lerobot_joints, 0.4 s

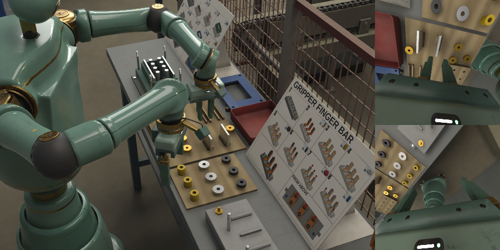R joints 120 49 -105 104 -109 109 -152, 472 -246 219, 0 -1 -100, -17 -98 1, 110. L joints 96 25 -92 84 123 -106 26, 531 113 112, 0 0 -100, -92 -39 0, 24. Torso joints 332. Base. Camera 607 -1144 1041, -8 79 -61, 100 9 -2
{"right_j1.pos": 120.5, "right_j2.pos": 48.7, "right_j3.pos": -105.3, "right_j4.pos": 104.0, "right_j5.pos": -109.5, "right_j6.pos": 108.5, "right_j7.pos": -151.8, "right_grip.pos": 100, "left_j1.pos": 95.7, "left_j2.pos": 24.8, "left_j3.pos": -91.9, "left_j4.pos": 84.4, "left_j5.pos": 122.6, "left_j6.pos": -106.1, "left_j7.pos": 26.3, "left_grip.pos": 22, "t1.pos": 331.6, "forward.pos": 0.0, "left.pos": 0.0, "turn_left.pos": 0.0}

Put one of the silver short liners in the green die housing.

{"right_j1.pos": 120.5, "right_j2.pos": 48.8, "right_j3.pos": -105.3, "right_j4.pos": 103.9, "right_j5.pos": -109.4, "right_j6.pos": 108.5, "right_j7.pos": -151.9, "right_grip.pos": 100, "left_j1.pos": 91.1, "left_j2.pos": 20.9, "left_j3.pos": -91.8, "left_j4.pos": 79.2, "left_j5.pos": 116.7, "left_j6.pos": -102.2, "left_j7.pos": 23.5, "left_grip.pos": 22, "t1.pos": 331.6, "forward.pos": 0.0, "left.pos": 0.0, "turn_left.pos": 0.0}
